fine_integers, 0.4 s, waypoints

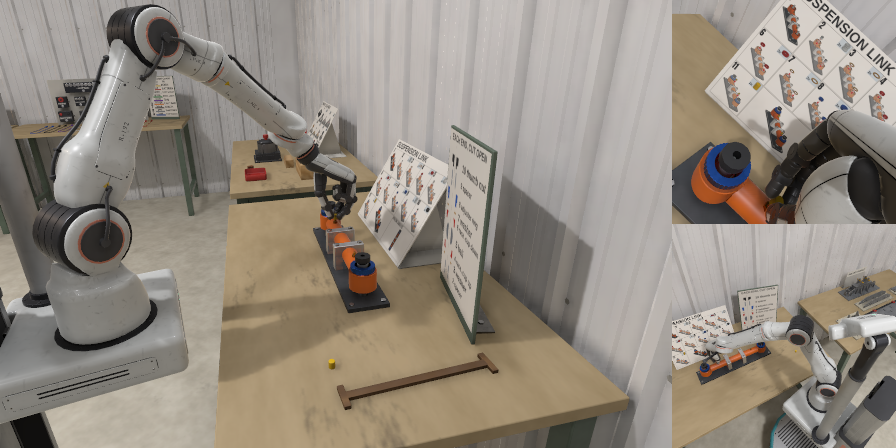R 649 301 109, -1 -1 -100, 100 -2 -1, 2, tips 21 54 176, 34 77 178, 9 77 178, -14 59 84, -31 58 76. Base. Camera 201 -772 549, 36 85 -38, 92 -40 -3
64948,30087,10928,22431,21992,-164,224,2113,5364,17628,3351,7735,17792,862,7702,17776,-1446,5861,8411,-3068,5801,7613,0,0,0

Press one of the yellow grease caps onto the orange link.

64956,30100,10480,22503,21887,-190,0,2134,5803,17508,3278,7446,17697,858,7514,17687,-1468,5844,8431,-2992,5791,7597,-14,-4,5
